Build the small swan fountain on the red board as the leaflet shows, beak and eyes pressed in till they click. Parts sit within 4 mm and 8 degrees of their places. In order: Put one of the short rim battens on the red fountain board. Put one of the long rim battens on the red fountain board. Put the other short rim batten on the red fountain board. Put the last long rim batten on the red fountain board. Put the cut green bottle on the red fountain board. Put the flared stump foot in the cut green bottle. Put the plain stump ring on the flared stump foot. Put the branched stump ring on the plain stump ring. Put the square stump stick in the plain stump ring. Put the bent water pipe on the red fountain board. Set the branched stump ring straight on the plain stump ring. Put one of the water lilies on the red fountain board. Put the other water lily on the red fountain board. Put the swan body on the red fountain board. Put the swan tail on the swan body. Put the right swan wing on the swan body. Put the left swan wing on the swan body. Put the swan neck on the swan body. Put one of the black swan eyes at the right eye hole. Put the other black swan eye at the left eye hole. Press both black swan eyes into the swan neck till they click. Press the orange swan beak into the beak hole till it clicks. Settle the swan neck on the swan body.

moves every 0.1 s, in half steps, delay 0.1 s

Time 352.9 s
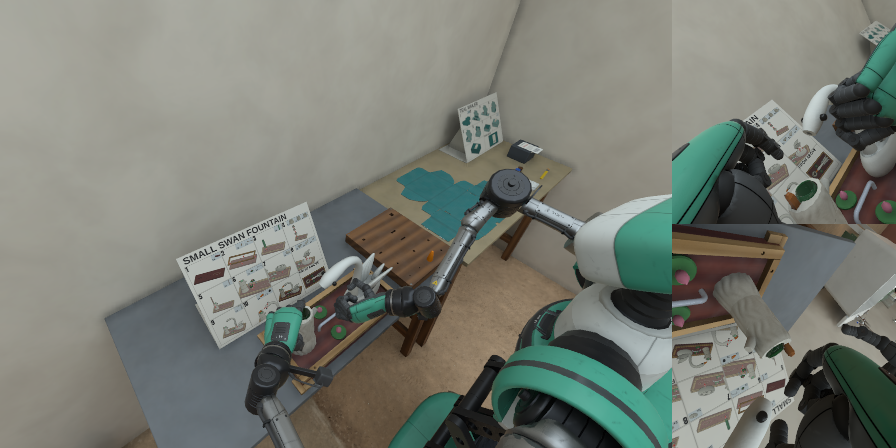C542 R512671372437513576438550440014t517527607i517567608m507544571r490542562l478539557e606614407 L488672351516586549503549413050t515497624i515409625m506456574r490460566l478461559e527632240

R567508546472504507500r499500502l500500502 L521472549478472497500
R568514574466506509500m500500501 L523470551478472499500
R568518582466506509500r500500502 L523472551478470499500
R566518584466504507500e614520569 L519472550478470499500
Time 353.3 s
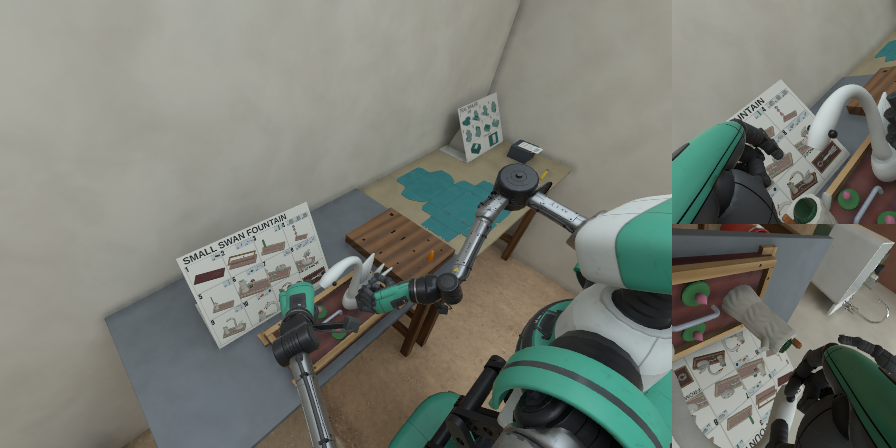C542 R526673382438525574434534433014t518527607i517567608m507544574r490542564l478539559e619619420 L493666361509593537522534409050t515498624i515409625m506456574r490460566l478461559e525633243

R566518582464504507500r500499501e622518557 L517474548478470499500l500500501
R564516580466506509500r500499501e629524547 L517474548476468499500
R564514582466506509500e631526531 L519474550476468499500
R568516582464504507500r500499501e636524516 L519474550476470499500
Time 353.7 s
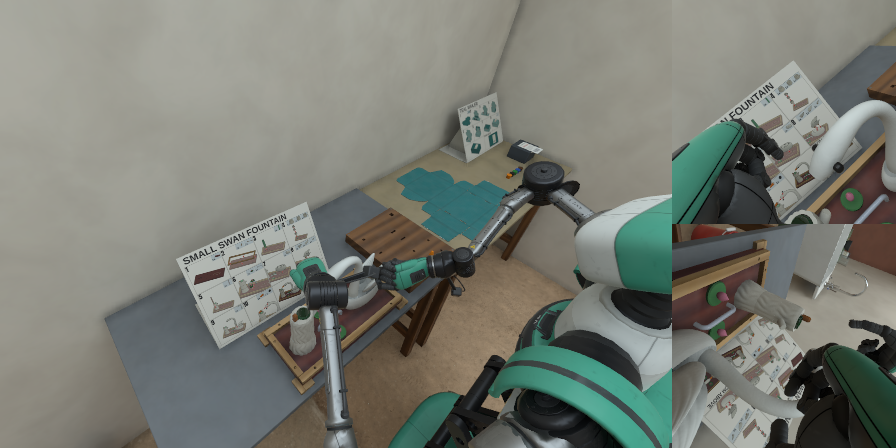C542 R541677400438540568430512429013t518527607i517567608m507543574r490541565l478539559e646624433 L496661371504598522544518412050t515498624i515409625m506456574r490460566l478461560e519643257

R570518578464504509500e632522502 L519476548476472499500
R572516576466504509500e628522489 L519476548478472499500
R574518572466504507500e623520479 L519484544478474499500
R576516570464506509500 L515512530484482500500
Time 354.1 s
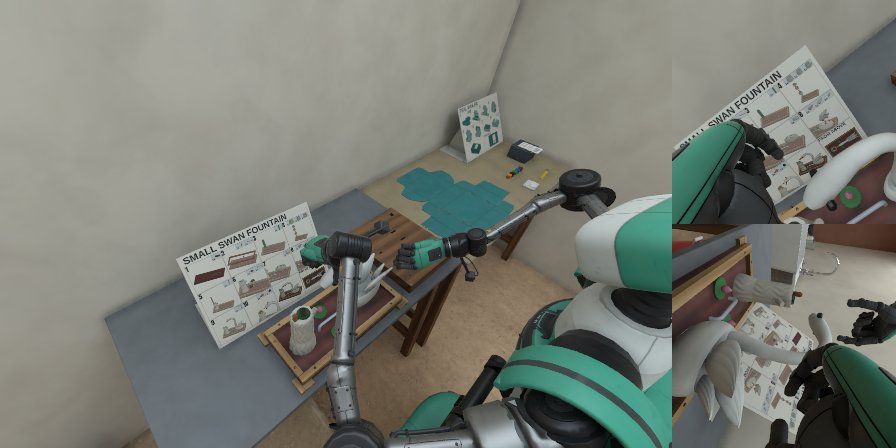C542 R556682417437553557428489431013t518527607i517567608m507543574r490540566l478539559e675629434 L500655381502600506562503422050t515498624i515409625m506456574r490460566l478461560e514645279

R574516564466506509500 L508538514492492500500
R555512545476502505500 L502532504
R535508525484502502500 L500512498
R524506517488502502500 L500504498500500500500
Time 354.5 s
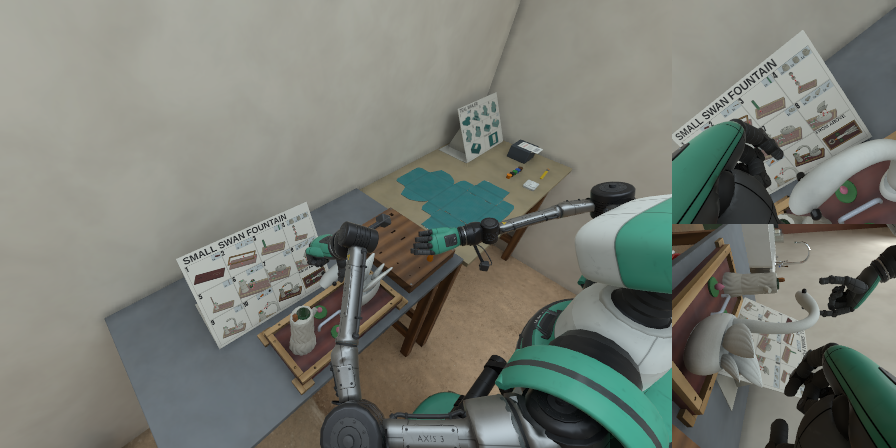C542 R570685428436561546427471438013t518527607i517567608m507543574r490540566l478539559e696633427 L502661384502600500567499425050t515498624i515409625m506456574r490460566l478461560e514646287

R524506517490502502500
R524506517490502502500
R524506517490500502500
R529506519488500502500
